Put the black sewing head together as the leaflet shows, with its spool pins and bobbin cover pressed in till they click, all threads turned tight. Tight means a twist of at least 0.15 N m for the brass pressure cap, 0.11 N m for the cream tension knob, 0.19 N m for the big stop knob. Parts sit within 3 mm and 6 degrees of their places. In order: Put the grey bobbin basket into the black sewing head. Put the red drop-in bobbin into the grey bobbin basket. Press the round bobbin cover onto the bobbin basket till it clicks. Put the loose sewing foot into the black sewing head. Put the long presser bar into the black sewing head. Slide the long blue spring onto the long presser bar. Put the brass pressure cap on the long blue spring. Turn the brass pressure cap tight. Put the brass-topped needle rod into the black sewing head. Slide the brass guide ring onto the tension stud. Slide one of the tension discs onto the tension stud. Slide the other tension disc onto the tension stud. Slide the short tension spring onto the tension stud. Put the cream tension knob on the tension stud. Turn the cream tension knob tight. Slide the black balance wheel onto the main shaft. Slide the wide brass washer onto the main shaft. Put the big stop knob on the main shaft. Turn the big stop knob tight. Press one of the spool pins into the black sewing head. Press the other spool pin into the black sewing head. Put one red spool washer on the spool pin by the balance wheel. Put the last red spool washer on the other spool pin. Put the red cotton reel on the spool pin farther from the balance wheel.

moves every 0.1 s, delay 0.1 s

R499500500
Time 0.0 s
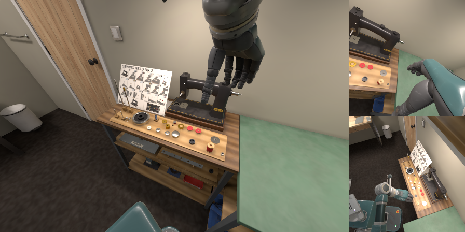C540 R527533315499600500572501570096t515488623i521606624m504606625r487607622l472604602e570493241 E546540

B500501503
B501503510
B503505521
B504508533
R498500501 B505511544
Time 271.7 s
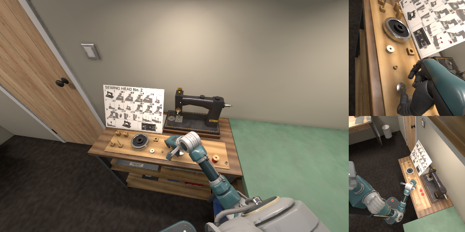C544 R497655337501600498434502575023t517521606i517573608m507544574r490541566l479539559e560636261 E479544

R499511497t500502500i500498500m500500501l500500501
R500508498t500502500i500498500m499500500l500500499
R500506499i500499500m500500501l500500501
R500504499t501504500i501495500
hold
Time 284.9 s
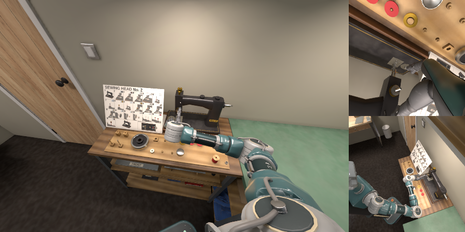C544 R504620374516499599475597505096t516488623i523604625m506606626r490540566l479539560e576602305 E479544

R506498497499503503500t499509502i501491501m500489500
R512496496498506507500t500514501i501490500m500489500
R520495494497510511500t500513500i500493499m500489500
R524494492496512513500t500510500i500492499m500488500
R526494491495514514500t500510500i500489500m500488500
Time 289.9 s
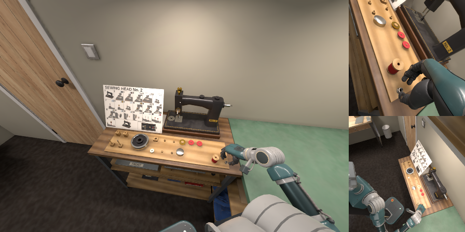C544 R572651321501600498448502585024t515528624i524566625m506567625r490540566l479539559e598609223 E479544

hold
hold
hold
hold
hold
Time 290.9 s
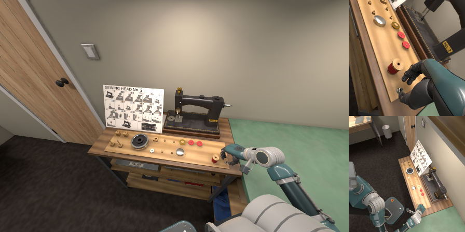C544 R572651321501600498448502585024t515528624i524566625m506567625r490540566l479539559e598609223 E479544

R501511498500501499500t500505499i500498499m500498499r500501499l500501499
R501512499t500501500i500498500m500498500r500501500l500501500
R500508500t500502500i500499500m500499500
R499506500t500500501m500499501
Rt500503500i500496500m500496500
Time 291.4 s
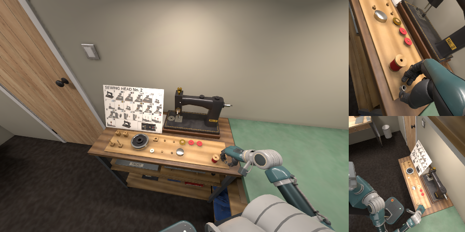C544 R572656321502600498449502586020t515530624i524565625m506565625r490541566l478540559e597610222 E479544

R499502499t500504500m500495500
Rt500505500i500496500m500495500
Rt500504500i500496500m500495500
Rt500502500i500496500m500498500
Rt500499500i500496500m500501500
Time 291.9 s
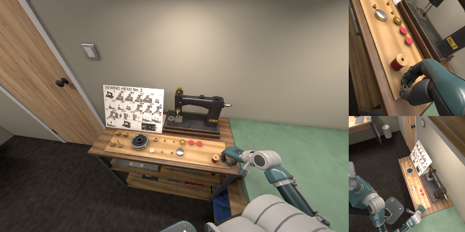C544 R572657321501600498449502586010t515534625i524559625m506559626r490541566l478540559e597610222 E479544

Rt500502499i499500500m500499499
R499500500t500507498i499499499m500496498r500500499l501500499
Rm500496499r500500497l501500498
Rt500505499l500500497
Rr499500497
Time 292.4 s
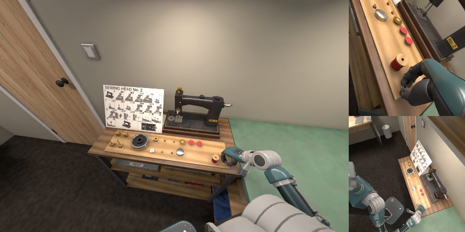C544 R572657321501600498449502586009t516535624i523559625m506559626r491541563l479540557e597610222 E479544

Rl500500498
Rr500501498
hold
hold
R499496500
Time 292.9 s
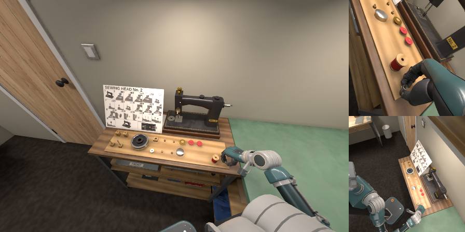C544 R572657321501600498449502586009t516535624i523559625m506559626r490541561l479540555e597610222 E479544

R499491500
R497481502501500499500
R494473505503499498500
R487467514506498494500
R480466522509498490500
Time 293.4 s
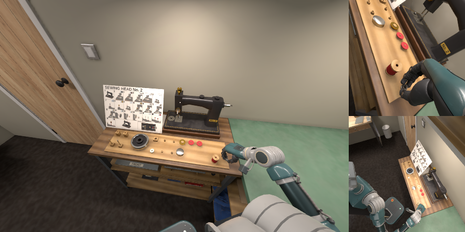C544 R570646324505600502448501585009t516535624i523559625m506559626r490541561l479540555e599609225 E479544

R474467529512497487500
R472469531513497486500
R470472530514496486500
R470475527515495486500
R470479524515494487500
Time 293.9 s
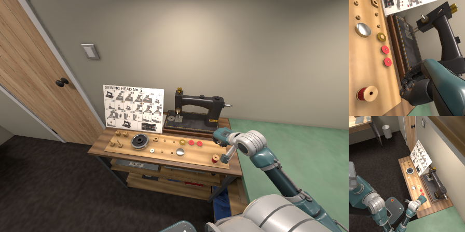C544 R557631340528593526442495581009t516535624i523559625m506559626r490541561l479540555e601610243 E479544

R470481522515494488500
R470484520515493488500
R470486518515492488500
R470489516515491488500t499505499l500501499e488510517
R470491515515491489500e487511513
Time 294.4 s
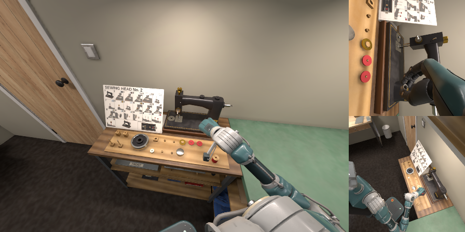C544 R543623352541575552430489571009t515535624i523559625m506559626r490541561l479540555e597614257 E479544

R470494513515490490500t499506498m500496498r500500499
R471495511515490490500
R472496510515490489500
R471497509515489490500r499500499l500500499
R471499508515489490500t499504499
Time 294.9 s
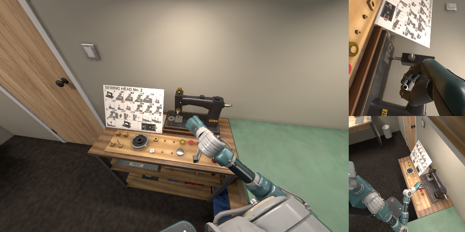C544 R529620359541550576417487554009t515535624i523559625m506559625r490541560l478541554e591619262 E479544

R472500506514489490500i500499500m500497499l501500500
R472501506514488490500r500500501
R473502506514488491500
R474503507514488491500i500498499
R474502508513489491500
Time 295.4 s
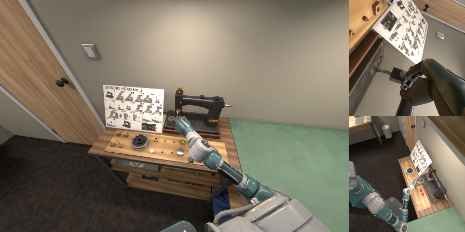C544 R514620364530523593406492533009t515535624i524559625m506558625r490541560l479541554e586622263 E479544

R476502510513489491500l500500501
R478502513512490492500
R484502517509492494500
R490501519506494496500
R496500513
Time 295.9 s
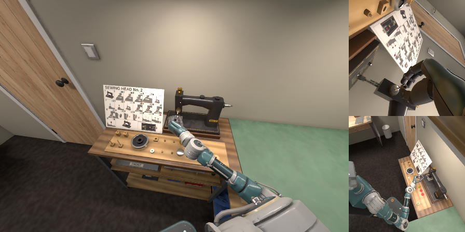C544 R504620372517503599401500517008t514535624i524559625m506558625r490541560l478541555e582624268 E479544

R499499504501499499500
hold
hold
hold
Rt501504499
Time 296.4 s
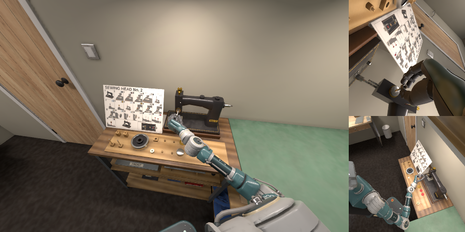C544 R504620373516502599401500516008t514535624i524559625m506558625r490541560l478541555e582624269 E479544

hold
R499499498
hold
hold
hold
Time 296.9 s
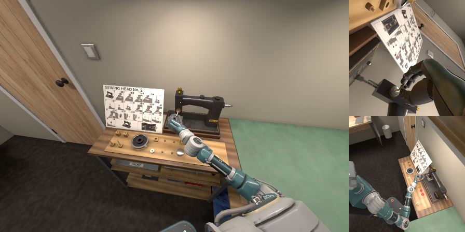C544 R504620373516502599401500516008t515535624i524559625m506558625r490541560l478541555e582624269 E479544

hold
hold
hold
hold
hold
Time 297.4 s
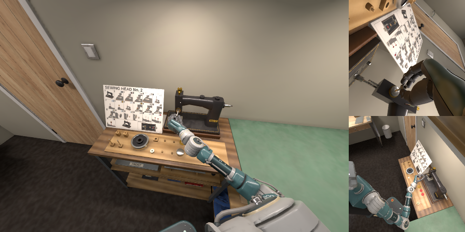C544 R504620373516502599401500516008t515535624i524559625m506558625r490541560l478541555e582624269 E479544

hold
Rt501505499
Rl500500499
hold
Ri499497500r500500499
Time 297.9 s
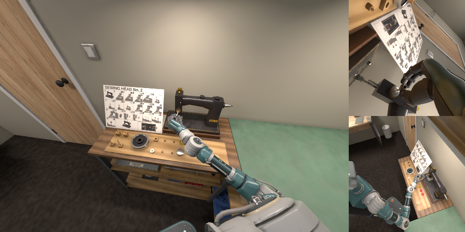C544 R504620373516502599401500516008t516536624i524559625m506558625r490541560l478541554e582624269 E479544

Rm500497499
hold
hold
hold
hold
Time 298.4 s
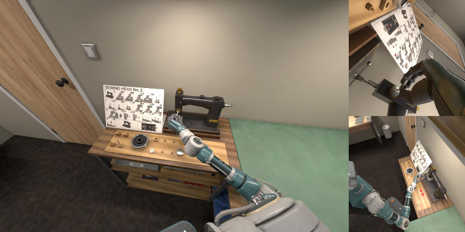C544 R504620373516502599401500516008t516535625i524559626m506558625r490541559l478541554e582624269 E479544

hold
hold
hold
hold
hold
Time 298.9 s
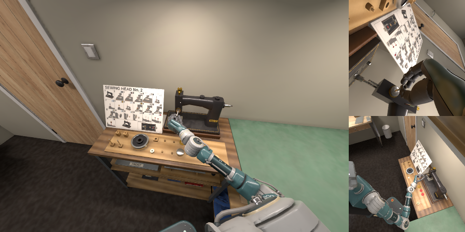C544 R504620373516502599401500516008t516535625i524559626m506558625r490541559l478541554e582624269 E479544

hold
hold
hold
hold
hold
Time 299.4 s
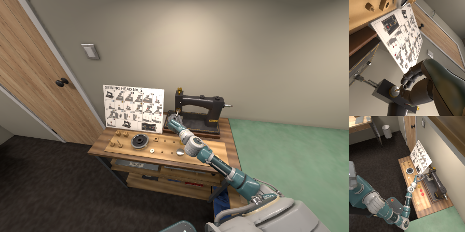C544 R504620373516502599401500516008t516535625i524559626m506558625r490541559l478541554e582624269 E479544

hold
hold
hold
hold
hold
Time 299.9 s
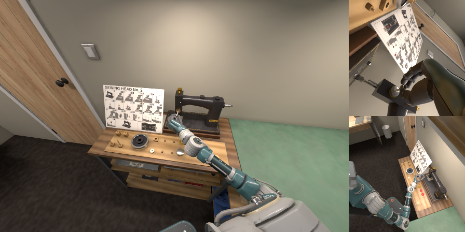C544 R504620373516502599401500516008t516535625i524559626m506558625r490541559l478541554e582624269 E479544

hold
hold
hold
hold
hold
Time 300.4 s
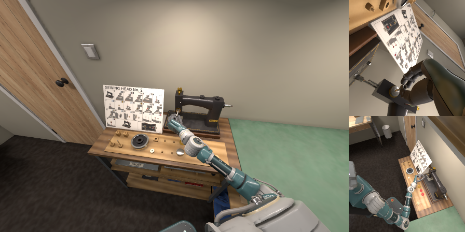C544 R504620373516502599401500516008t516535625i524559626m506558625r490541559l478541554e582624269 E479544

Rt499505498m500498499
R500500499
R502500502501500500500
R503500506502500500500
R503500508
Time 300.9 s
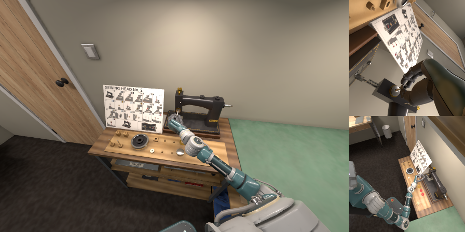C544 R505620374516501599401500516008t515535624i524559626m506558625r490541559l478541554e581624269 E479544

R502499508
R502499511
R502499514
R502500512
R501499508t501503499m500498499
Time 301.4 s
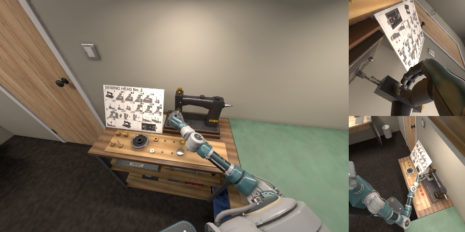C544 R506620381516500599401500516008t515536624i524559626m506558625r490541559l478541554e581623273 E479544

R500499504t500501500i500499500m500499500
R500499502t500499500i500501500m500501500
Rt500499500i500502500m500502500
Rt500498500i500502500m500502500
Rt500497500i500503500m500503500
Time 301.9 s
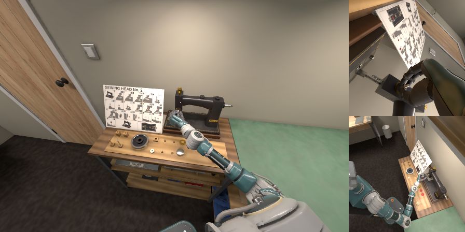C544 R506620382516500599401500516012t515534624i524561626m506560625r490541559l478541554e580623274 E479544

Rt500495500i500506500m500506500r500500501l500500501
Ri500505500m500505500r500500502l500500502
Rt500497500i500503500
Rr500500502l500500502
Rr500500502
